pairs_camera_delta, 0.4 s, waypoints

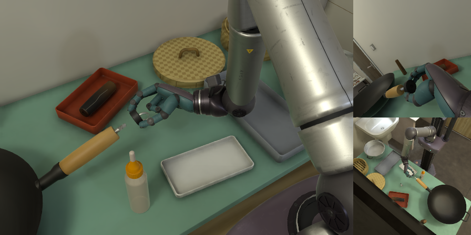R -90 -5 783, -81 59 -7, -56 -71 43, 32, tips 15 22 124, 24 68 126, 6 68 125, -10 43 56, -22 42 50. Base. Camera 1620, 1 -67 -74

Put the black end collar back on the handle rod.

position x=-10 y=+7 z=-2 rotation rx=-0.3 ry=-0.5 rz=+0.2 grip=-15 thumb thumb_x=+1 thumb_y=+11 thumb_z=-2 index index_x=-1 index_y=-6 index_z=-1 middle middle_x=+0 middle_y=-5 middle_z=-2 ring ring_x=+0 ring_y=+0 ring_z=+0 little little_x=+0 little_y=+0 little_z=+0
